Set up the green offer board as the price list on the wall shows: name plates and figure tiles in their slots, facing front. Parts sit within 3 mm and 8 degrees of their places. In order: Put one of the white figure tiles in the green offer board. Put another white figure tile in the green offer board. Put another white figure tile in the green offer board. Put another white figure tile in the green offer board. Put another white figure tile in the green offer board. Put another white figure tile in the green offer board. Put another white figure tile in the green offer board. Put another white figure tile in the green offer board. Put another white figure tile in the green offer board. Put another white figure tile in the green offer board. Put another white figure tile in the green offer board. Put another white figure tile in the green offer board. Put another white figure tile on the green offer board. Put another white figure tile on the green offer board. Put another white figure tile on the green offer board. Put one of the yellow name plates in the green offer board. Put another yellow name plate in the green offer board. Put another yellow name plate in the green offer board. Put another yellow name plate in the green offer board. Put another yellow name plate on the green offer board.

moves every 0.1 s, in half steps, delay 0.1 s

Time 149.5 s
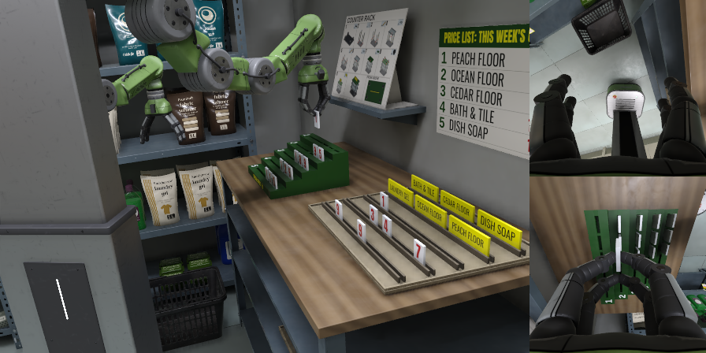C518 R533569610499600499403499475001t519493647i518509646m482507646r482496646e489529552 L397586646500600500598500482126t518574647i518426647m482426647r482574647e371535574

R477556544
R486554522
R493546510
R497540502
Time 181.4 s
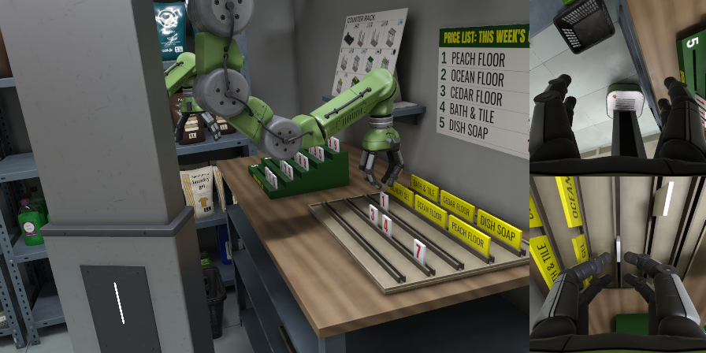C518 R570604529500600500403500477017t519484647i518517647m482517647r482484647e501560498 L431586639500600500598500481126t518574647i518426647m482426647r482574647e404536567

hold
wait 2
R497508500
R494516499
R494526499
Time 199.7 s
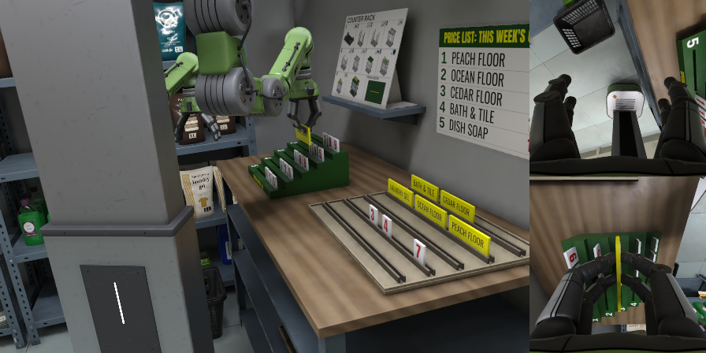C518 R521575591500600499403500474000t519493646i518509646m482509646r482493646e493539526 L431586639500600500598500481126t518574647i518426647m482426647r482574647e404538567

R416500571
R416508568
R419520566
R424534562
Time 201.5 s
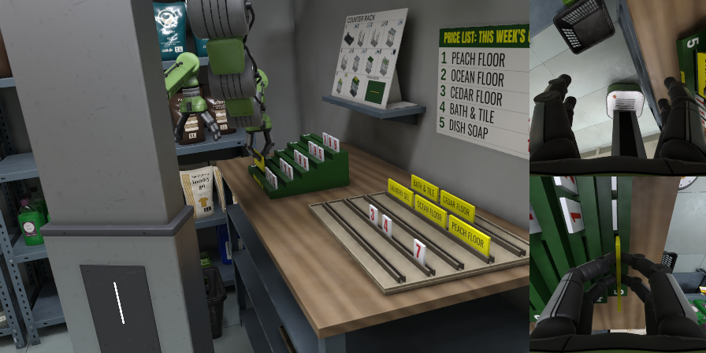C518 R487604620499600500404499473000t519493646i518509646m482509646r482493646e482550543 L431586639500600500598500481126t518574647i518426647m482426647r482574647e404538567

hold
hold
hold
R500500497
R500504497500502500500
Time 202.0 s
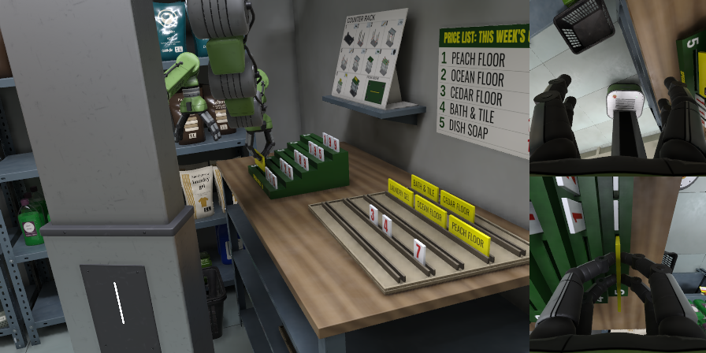C518 R487604620499600500404499473000t519493646i518509646m482509646r482493646e482550543 L431586639500600500598500481126t518574647i518426647m482426647r482574647e404538567

R500508497
R502510499
R503510498
R502510499
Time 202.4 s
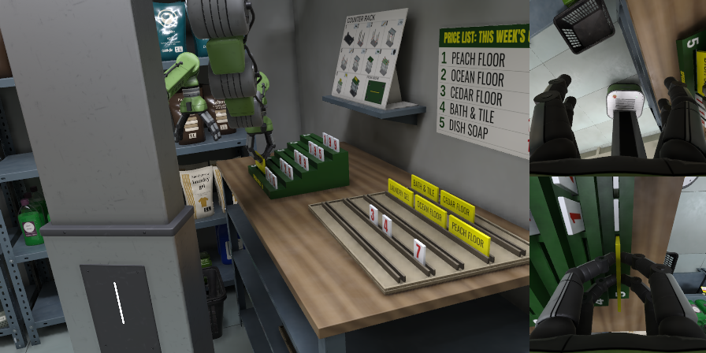C518 R488606620499600500403499474000t519493646i518509646m482509646r482493646e482550543 L431586639500600500598500481126t518574647i518426647m482426647r482574647e404538567

R500508497
R500508497
R500508497
R499510498
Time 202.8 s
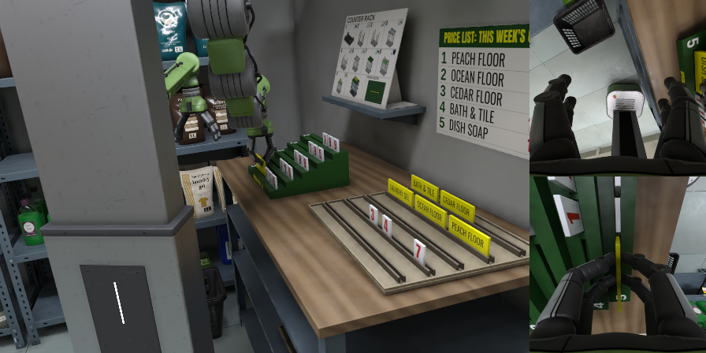C518 R488609620499600500403499474000t519493646i518509646m482509646r482493646e482550543 L431586639500600500598500481126t518574647i518426647m482426647r482574647e404538567

R499510498
R499510496
R500508497
R500508497
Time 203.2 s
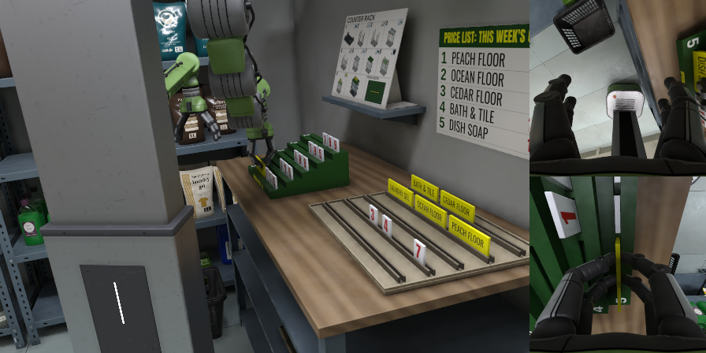C518 R488611620499600500403499474000t519493646i518509646m482509646r482493646e482551543 L431586639500600500598500481126t518574647i518426647m482426647r482574647e404538567

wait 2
Rt500515493i500477488m500477488r500522489
Rt500507497i500489495m500489495r500510496
Rt500499500i500500501m500500501r500501500
R499498496i500501500m500501500r500499500
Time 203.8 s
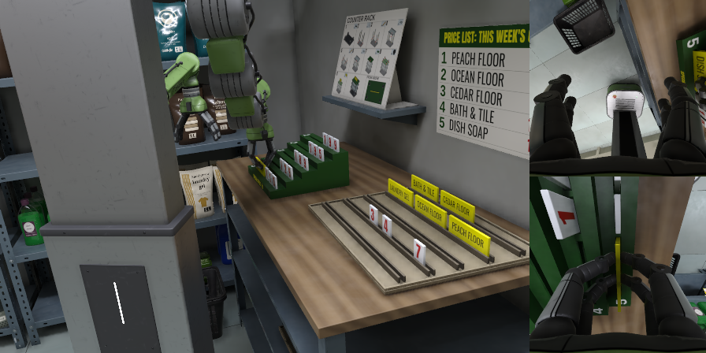C518 R488612620499600500403499474001t519492646i518509646m482509646r482492647e482551543 L431586639500600500598500481126t518574647i518426647m482426647r482574647e404538567

R499496496t500498500i500502500m500501500r500499500
R500494497t500498499i500502499m500502499r500498499
R500474497t500497499i500503499m500504499r500497499
R501448494t500494500i500505500m500506500r500492499
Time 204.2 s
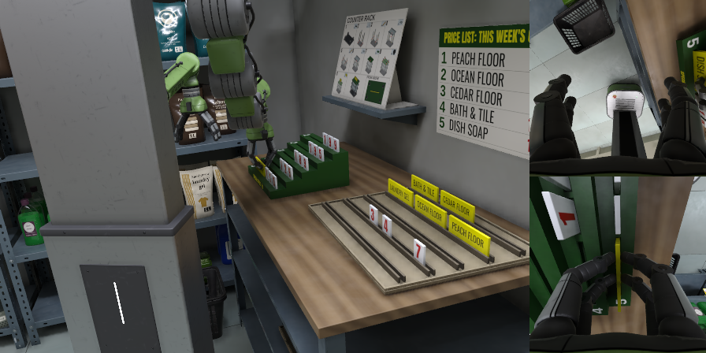C518 R488611620499600500403499474006t519490646i518512646m482512646r482490647e482551543 L431586639500600500598500481126t518574647i518426647m482426647r482574647e404538567

R507424485m500505500r500494500
R518414470499502498500m500502501
R534424445
R549444425
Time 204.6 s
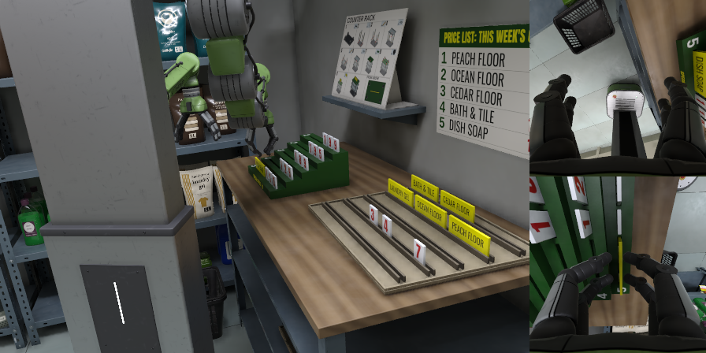C518 R491595616500600501403500475016t519484646i518516646m482517647r482484646e484551539 L431586639500600500598500481126t518574647i518426647m482426647r482574647e404538567

R560468412e521504440 Le501498504
R566486410
R570500412
R572508413
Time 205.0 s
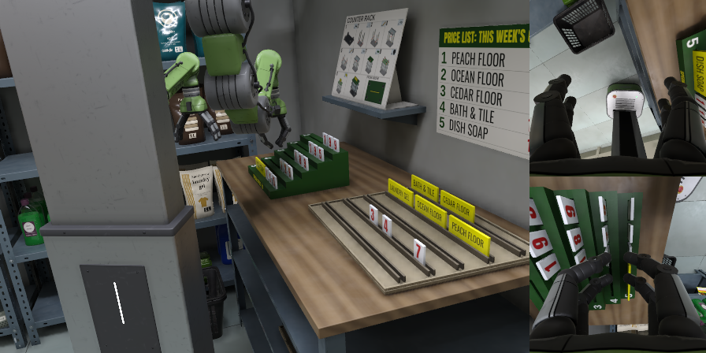C518 R504589598499600501403500475016t519484646i518516646m482516647r482484646e488553525 L431586639500600500598500481126t518574647i518426647m482426647r482574647e404538567

R575510416
R576512418499502498500
R578512421
R582512423
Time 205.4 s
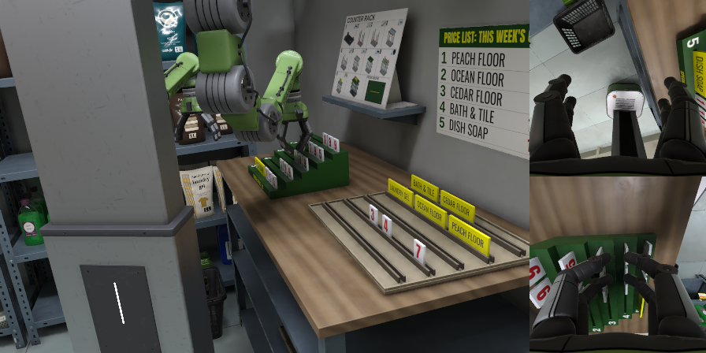C518 R520591581499600501403500476016t519484646i518516646m482516647r482484646e491555513 L431586639500600500598500481126t518574647i518426647m482426647r482574647e404538567

R585512426
R587514429
R588512434
R589512435
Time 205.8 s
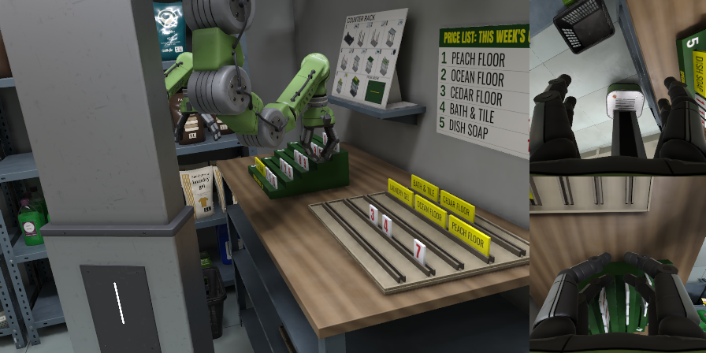C518 R538594566499600501403499476016t519484646i518516646m482516647r482484646e495556507 L431586639500600500598500481126t518574647i518426647m482426647r482574647e404538567

R592510440
R595510443499502498500
R594510446
R596510448
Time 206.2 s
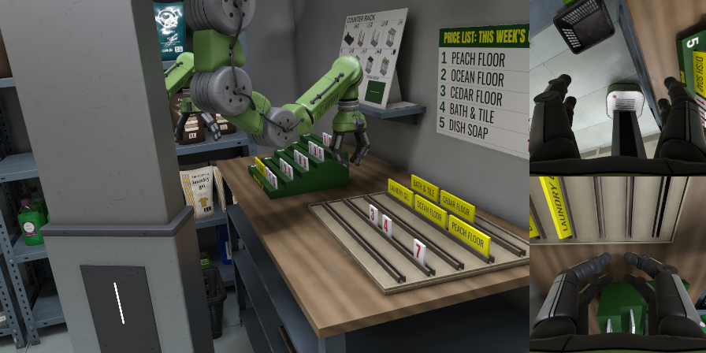C518 R559597553499600500403499477016t519484646i518516646m482516647r482484646e503555506 L431586639500600500598500481126t518574647i518426647m482426647r482574647e404538567

R599508453
R600508457
R599508460
R599508463
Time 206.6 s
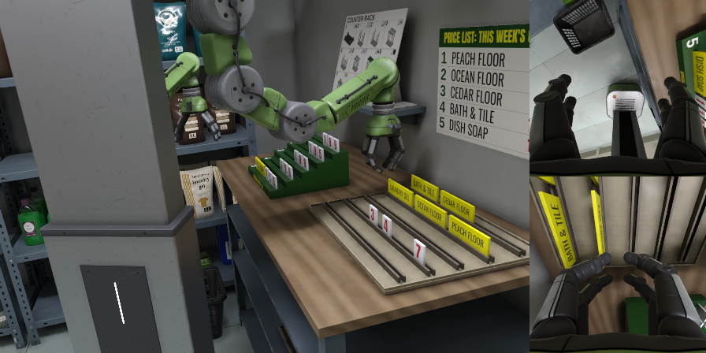C518 R580600544499600500403499477016t519484646i518516646m482516647r482484646e517552507 L431586639500600500598500481126t518574647i518426647m482426647r482574647e404538567

R598508468500502497500
R590508474
R567510481
R543510488
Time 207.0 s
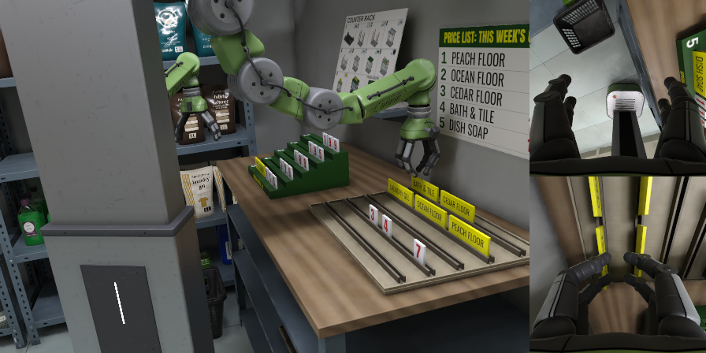C518 R601602537499600500403499478016t519484646i518516646m482516647r482484646e531545508 L431586639500600500598500481126t518574647i518426647m482426647r482574647e404538567

R519508496
R504502499
hold
hold
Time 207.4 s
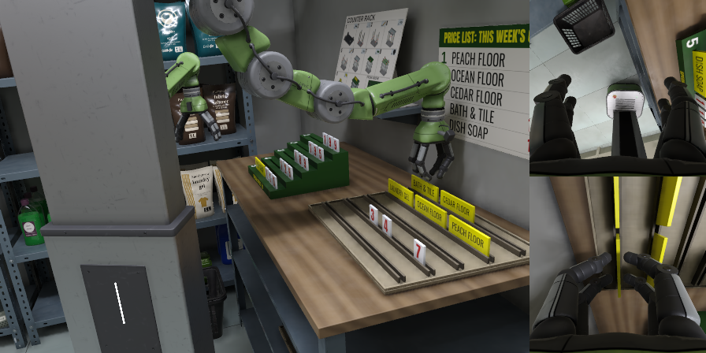C518 R605604536499600500403499478016t519484646i518516646m482516647r482484646e533544508 L431586639500600500598500481126t518574647i518426647m482426647r482574647e404538567

hold
hold
hold
R496498498
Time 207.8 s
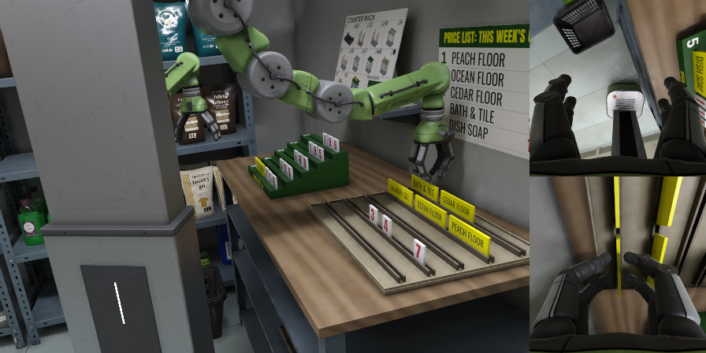C518 R605604536500600500403500478016t519484646i518516646m482516647r482484646e533544508 L431586639500600500598500481126t518574647i518426647m482426647r482574647e404538567

R494498499
hold
hold
R496496498
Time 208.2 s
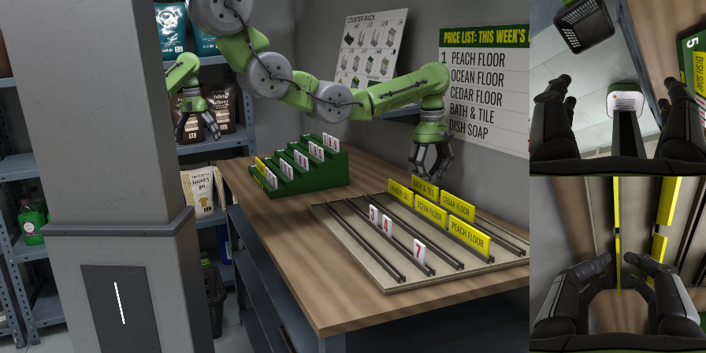C518 R605604536500600500403500478016t519484646i518516646m482516647r482484646e533544508 L431586639500600500598500481126t518574647i518426647m482426647r482574647e404538567

hold
hold
R496508498499500498500e500514503 Le502508503
R496518498
R496526498
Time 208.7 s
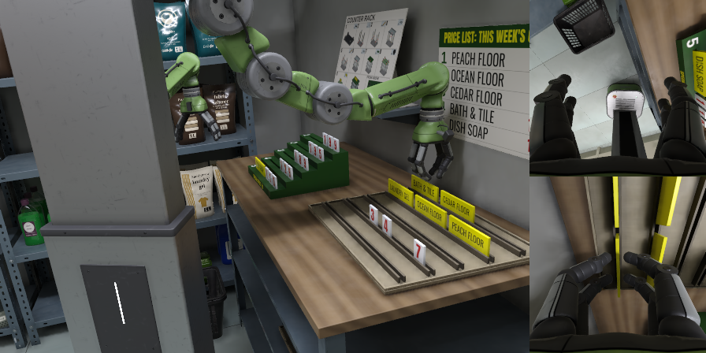C518 R605606536500600500403500478016t519484646i518516646m482516647r482484646e532546508 L431587639500600500598500481126t518574647i518426647m482426647r482574647e404540568

R497528500t500502500i500498500m500496499r500502500
R496528498t500504500i500496500m500494499r500504500
R499516498t500504500m500495500
R499506498t500504500i500496500m500496500r500504500
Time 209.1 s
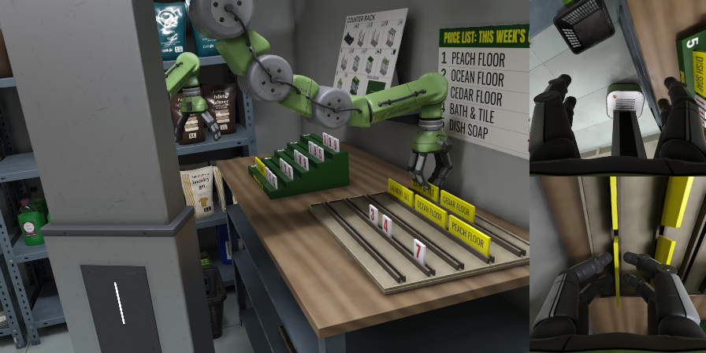C518 R605611536500600500403500478012t519487646i518514646m482512646r482486646e532547508 L431586639500600500598500481126t518574647i518426647m482426647r482574647e404540568

Rt500504500i500495500m500496500r500504500
Rt500504500m500495500r500504500
R497498500t500504500i500495500m500498500r500504500
Rt500501500i500499500r500501500
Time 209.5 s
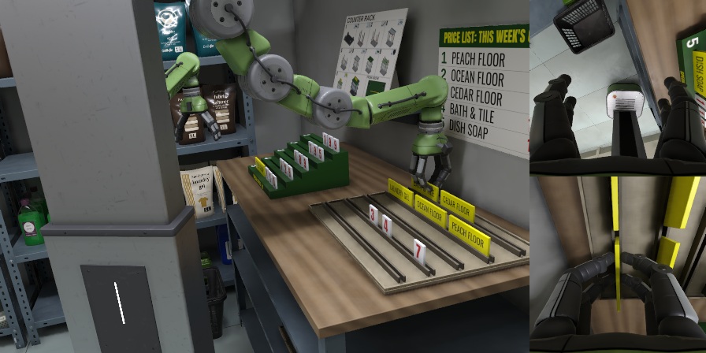C518 R605612536501600500403500478004t519490647i518510647m482510647r482490647e532547508 L431586639500600500598500481126t518574647i518426647m482426647r482574647e404540568

Rt500507497i500490496m500489495r500510496
Rt500513493i500481490m500479489r500519490
R496496498t500518490i500474485m500473485r500525486
R496488498i500476486m500475486
R499478498
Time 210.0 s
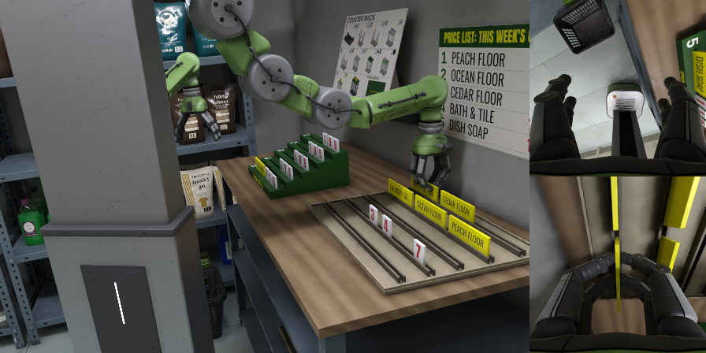C518 R605612536500600500403500478000t519492646i518508646m482508646r482492646e532547508 L431586639500600500598500481126t518574647i518426647m482426647r482574647e404540568

R499464498
R498456497
R496468498
hold
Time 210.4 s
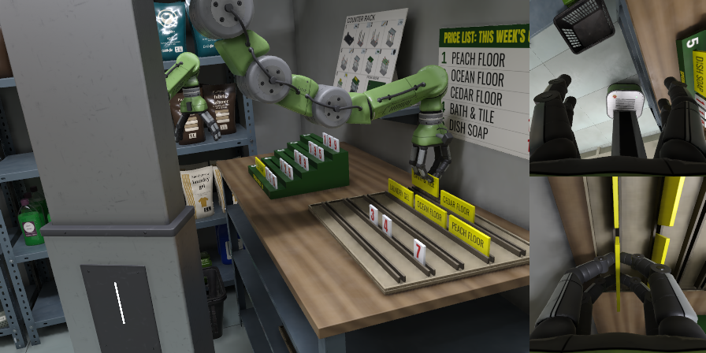C518 R605605536501600500403501478000t519492646i518508646m482508646r482492646e532546508 L431586639500600500598500481126t518574647i518426647m482426647r482574647e404540568

hold
hold
R494474499500498500500
R488446501
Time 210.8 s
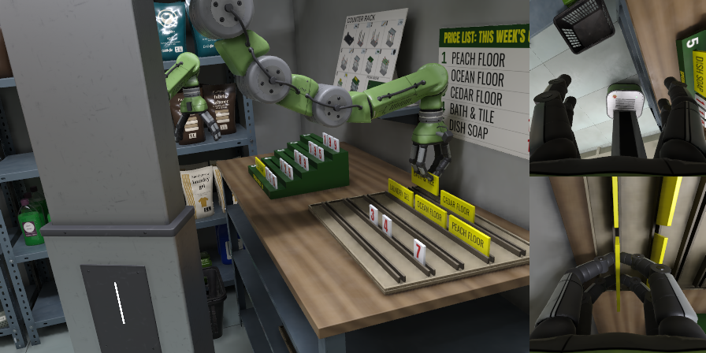C518 R604603536500600500403500477000t519492646i518508646m482508646r482492646e532546508 L431586639500600500598500481126t518574647i518426647m482426647r482574647e404540568

R473422507
R454414511
R433418519
R416432527
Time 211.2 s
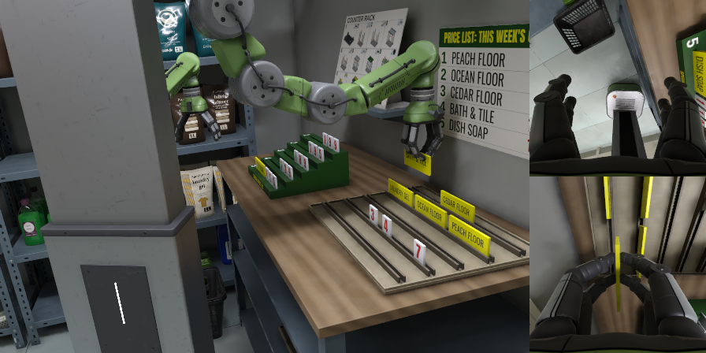C518 R596586539501600500403501477000t519492646i518508646m482508646r482492646e527544509 L431586639500600500598500481126t518574647i518426647m482426647r482574647e404540568

R406448534500498503500e442476505 Le501500502
R401462540e435466503 Le501502502
R397474545e434468501 Le501502502
R396484548e436476500 Le501502502
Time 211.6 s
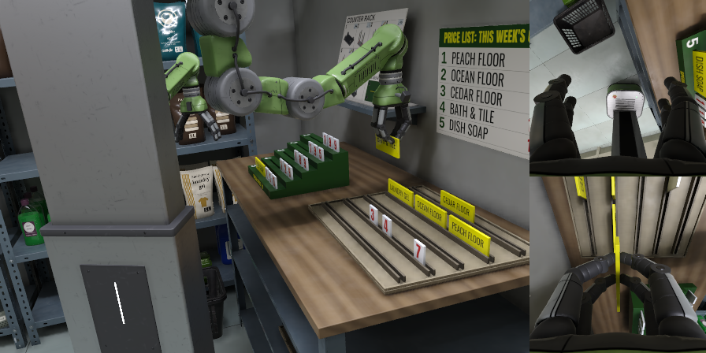C518 R575578548501600500403501476000t519492646i518508646m482508646r482492646e512539509 L431586639500600500598500481126t518574647i518426647m482426647r482574647e404540568

R399490551e441478501 Le501502502
R400494556500498503500
R402498559
R404498562
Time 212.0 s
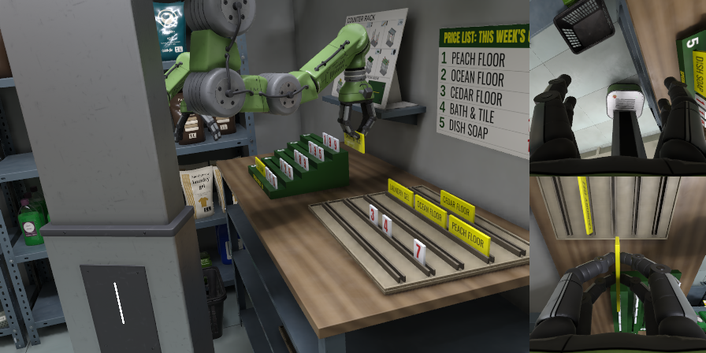C518 R555576560501600499403501475000t519492646i518508646m482508646r482492646e501537509 L431586639500600500598500481126t518574647i518426647m482426647r482574647e404541568

R408498567
R410498570
R413498574
R416496576501498502500
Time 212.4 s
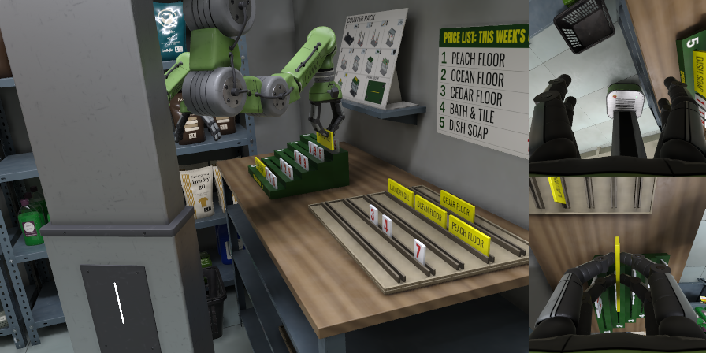C518 R536576575501600499403500475000t519492646i518508646m482508646r482492646e495538514 L431586639500600500598500481126t518574647i518426647m482426647r482574647e404541568

R422496579
R424496582
R426498586
R432500587
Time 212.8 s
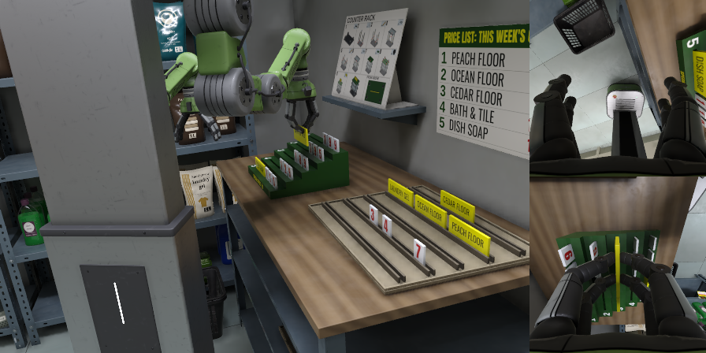C518 R519576593500600499403500474000t519492646i518508646m482508646r482492646e493538525 L431586639500600500598500481126t518574647i518426647m482426647r482574647e404541568

R436504589
R439512589504498502500
R445530587
R452548580
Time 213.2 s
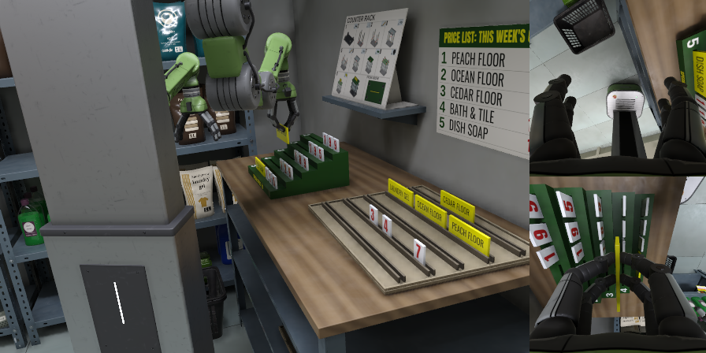C518 R506580613499600499404499473000t519492646i518508646m482508646r482492646e490538540 L431586639500600500598500481126t518574647i518426647m482426647r482574647e404541568

R464566563
R477576544503500500500
R489568523
R496552508
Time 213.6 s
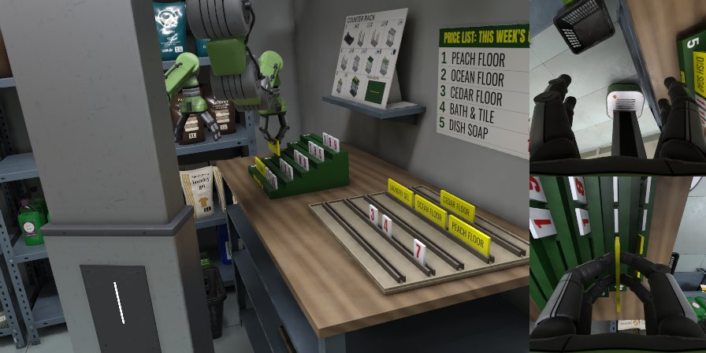C518 R500595623499600498404499473000t519492646i518508646m482508646r482492646e488540548 L431586639500600500598500481126t518574647i518426647m482426647r482574647e404541568

R500528500
R500512497
hold
hold
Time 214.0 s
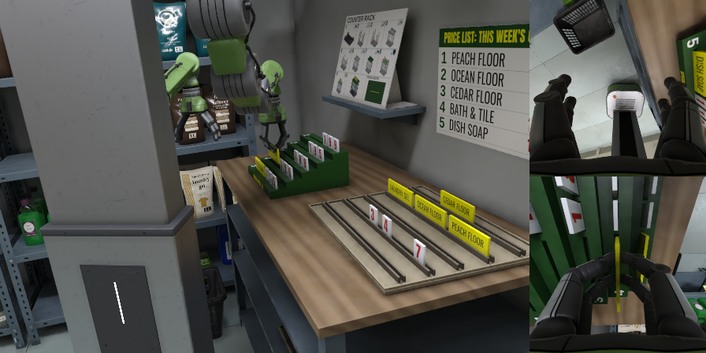C518 R500599624499600500404499473000t519492646i518508646m482508646r482492646e488542547 L431586639500600500598500481126t518574647i518426647m482426647r482574647e404541568

R500498497
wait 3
R499498496
R501498494
hold
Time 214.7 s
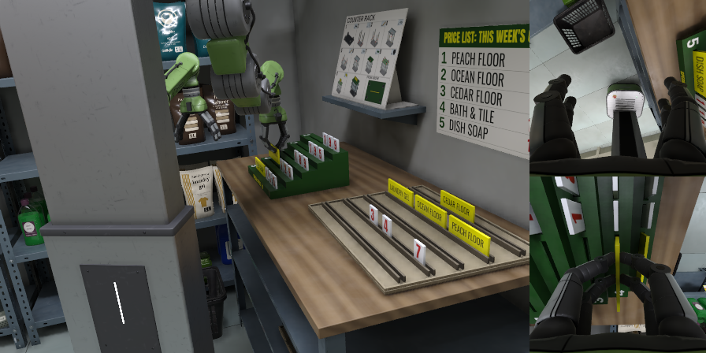C518 R500599623499600500404499473000t519492646i518508646m482508646r482492646e488542547 L431586639500600500598500481126t518574647i518426647m482426647r482574647e404541568

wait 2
R499500498
R499504498
R499508498
R500510497
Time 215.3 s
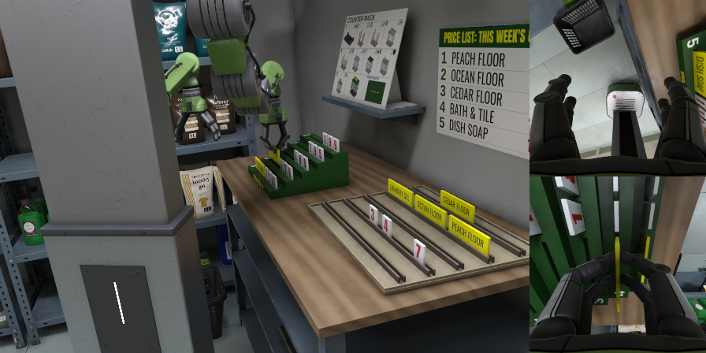C518 R500600623499600500404499473000t519492646i518508646m482508646r482492646e488542547 L431586639500600500598500481126t518574647i518426647m482426647r482574647e404541568

R500510497
R500508497
R499508498
R499508498
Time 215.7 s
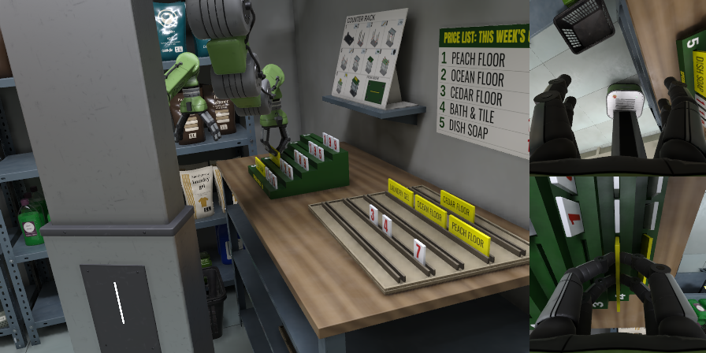C518 R501602623499600500404499473000t519492646i518508646m482508646r482492646e488543547 L431586639500600500598500481126t518574647i518426647m482426647r482574647e404541568

R499510498
R500510497
R500508497
R499508496
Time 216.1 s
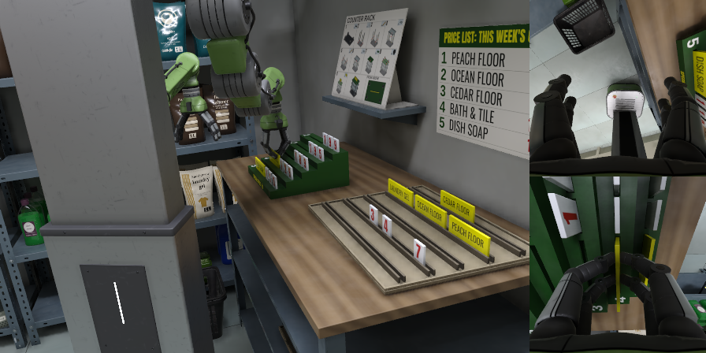C518 R501605624499600500404499473000t519492646i518508646m482508646r482492646e488543547 L431586639500600500598500481126t518574647i518426647m482426647r482574647e404541568

R499508496
hold
hold
Rt500511495i500483492m500482491r500517492
R500498497t500503499i500495498m500494498r500505498
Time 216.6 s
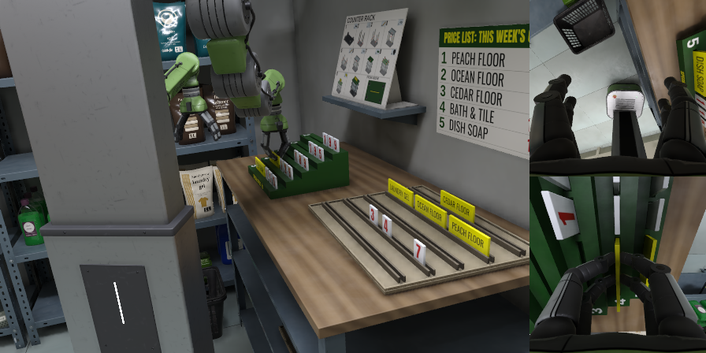C518 R501606624499600500404499473000t519492646i518508646m482508646r482492646e488544547 L431586639500600500598500481126t518574647i518426647m482426647r482574647e404541568

Rt500499500i500501500m500501500r500499500
R499498498t500499500i500501500m500501500r500499500
Rt500498500i500502500m500502500r500499500
R498492497t500498500i500502500m500502500r500498500
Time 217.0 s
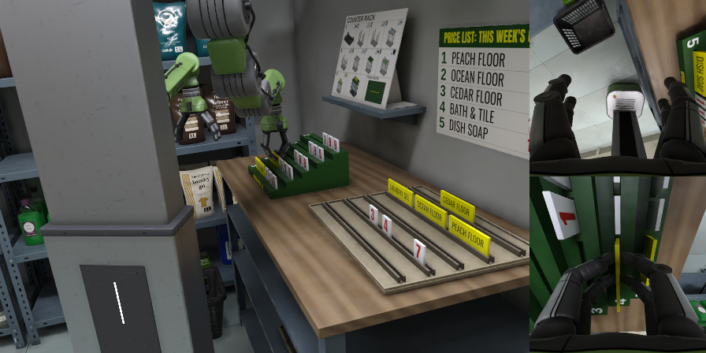C518 R501606624499600500404499473004t519490646i518510646m482510647r482490646e488543547 L431586639500600500598500481126t518574647i518426647m482426647r482574647e404541568

R498472497t500495500i500505500m500506500r500495500
R501450494t500495500i500505500r500494500
R504434475r500496500
R510432449t500498500
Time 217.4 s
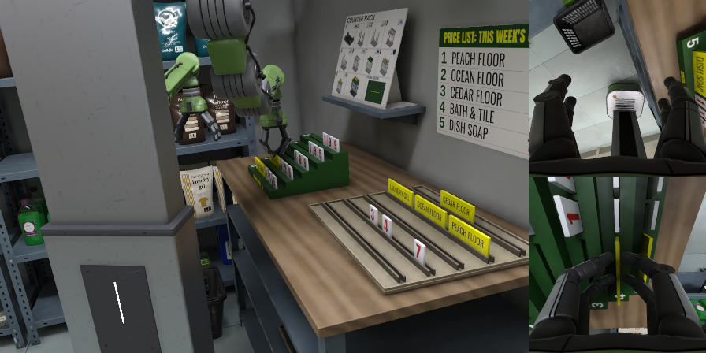C518 R501599623499600500404499473014t519485646i518515646m482515647r482485646e488543545 L431586639500600500598500481126t518574647i518426647m482426647r482574647e404541568

R520450421r500499500
R529474404
R535494398
R541504396
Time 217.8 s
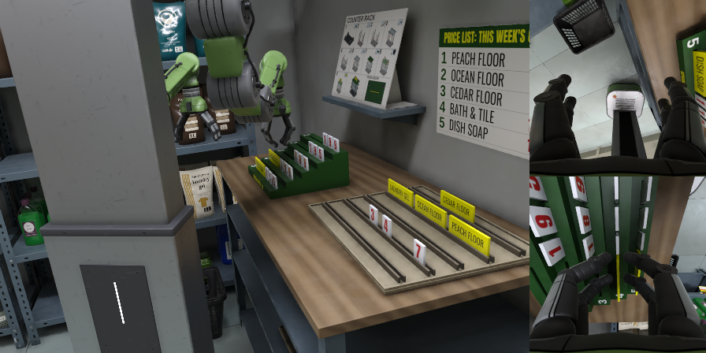C518 R506590606499600501404500473016t519484646i518516646m482516647r482484646e489548530 L431586639500600500598500481126t518574647i518426647m482426647r482574647e404541568

R546508400497502500500
R551508404
R558510406
R561510406
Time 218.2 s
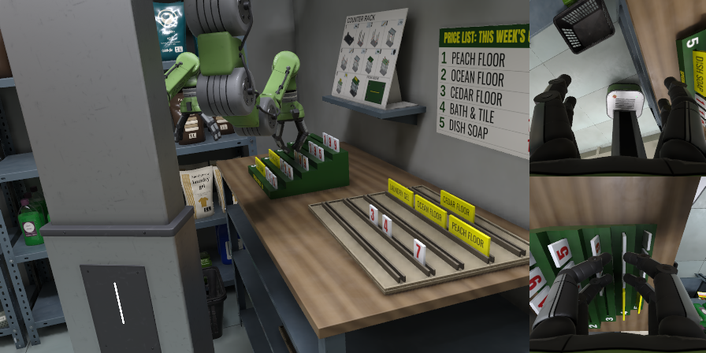C518 R516591586499600501403499474016t519484646i518516646m482516647r482484646e490552514 L431586639500600500598500481126t518574647i518426647m482426647r482574647e404541568

R564510411
R568510413
R573510417499502498500
R576508420
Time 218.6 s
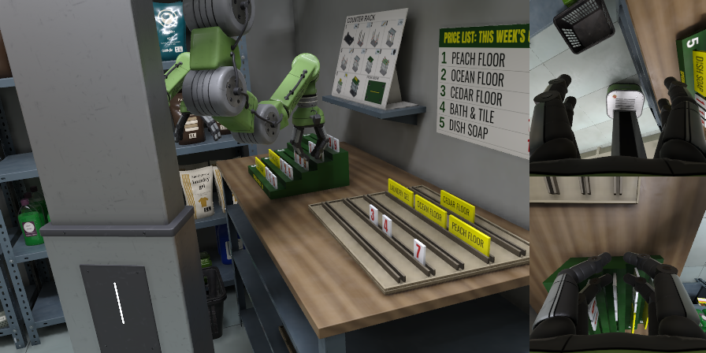C518 R530593567499600501403499474016t519484646i518516646m482516647r482484646e490554504 L431586639500600500598500481126t518574647i518426647m482426647r482574647e404541568

R578508424
R579510425
R580508427
R583508430
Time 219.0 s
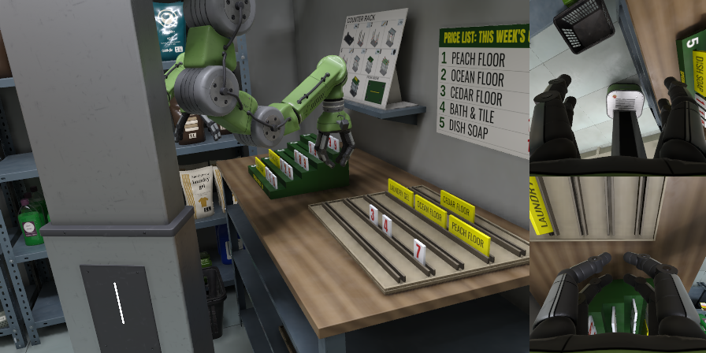C518 R547596551499600501403499475016t519484646i518516646m482516647r482484646e493553500 L431586639500600500598500481126t518574647i518426647m482426647r482574647e404541568

R584508432
R585508433499502498500
R585506433
R586506435
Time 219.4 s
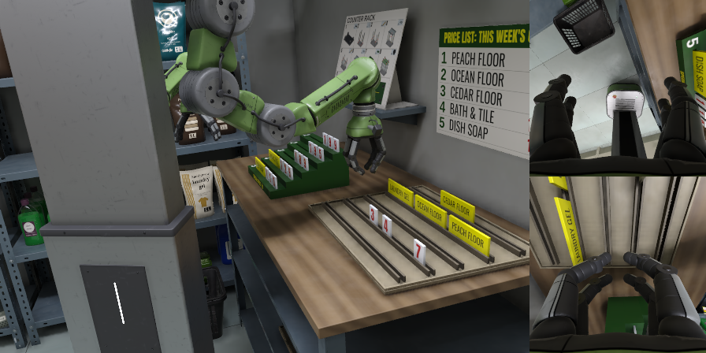C518 R566598537499600501403499476016t519484646i518516646m482516647r482484646e502552500 L431586639500600500598500481126t518574647i518426647m482426647r482574647e404541568

R586508435
R586506435
R585506436
R585506436
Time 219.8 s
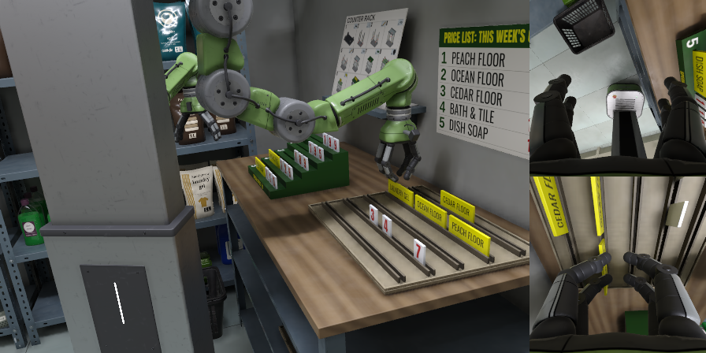C518 R585600523498600501403499476016t519484646i518516646m482516647r482484646e515549499 L431586639500600500598500481126t518574647i518426647m482426647r482574647e404541568

R585506436498502497500
R583504434
R577504436
R569506442
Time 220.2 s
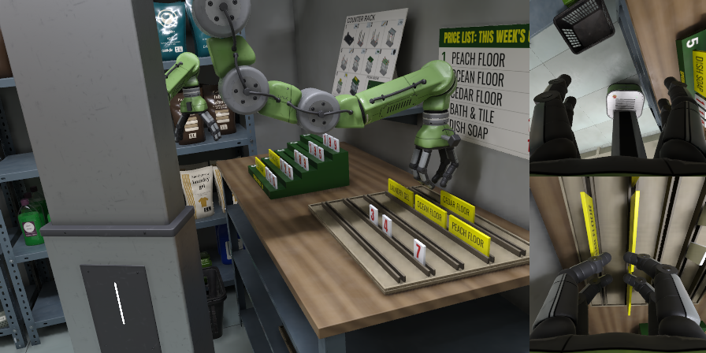C518 R603601510499600500403499477016t519484646i518516646m482516647r482484646e530544495 L431586639500600500598500481126t518574647i518426647m482426647r482574647e404541568

R553508454
R535510470
R515508487
R502504496
